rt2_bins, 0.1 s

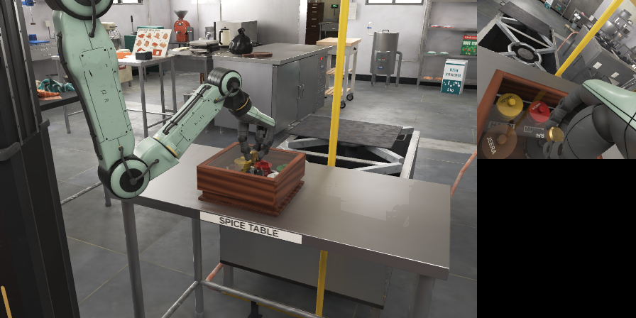R 458 265 128, -2 1 -100, 83 56 -1, 17, tips 20 36 148, 32 71 151, 9 74 150, -13 52 68. Base. Camera 331 -898 558, 7 93 -36, 100 -7 0

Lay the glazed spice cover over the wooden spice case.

0 128 128 125 128 128 128 249 128 128 128 128 128 128 128 128 128 128 128 128 128 128 128
